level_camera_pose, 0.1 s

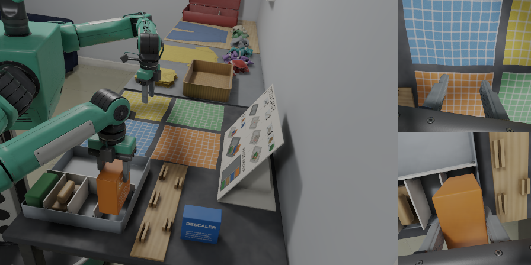R -170 567 642, 1 100 -1, 99 -1 -13, 53. L -141 547 1089, 0 100 1, 28 0 96, 49. Base. Camera 1523, 6 53 84, 99 -11 0
R458642411501600499599499487053 L465637522500600501528500596049 B500500500

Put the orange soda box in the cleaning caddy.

R457643411501600499599499487050
